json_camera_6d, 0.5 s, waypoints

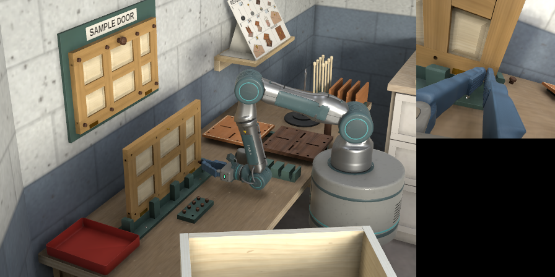R -17 100 2662, -88 -20 44, 48 -38 79, 3. Base. Camera 1310, 0 -90 -43
{"arm": {"position": [-0.017, 0.100, 2.662], "rotation": [-0.003, -0.905, -0.426, 0.480, -0.375, 0.793], "gripper": 0.003}, "base": [0.000, 0.000, 0.000]}

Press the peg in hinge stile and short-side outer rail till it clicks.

{"arm": {"position": [-0.029, 0.098, 2.668], "rotation": [-0.002, -0.904, -0.427, 0.480, -0.375, 0.793], "gripper": 0.006}, "base": [0.000, 0.000, 0.000]}
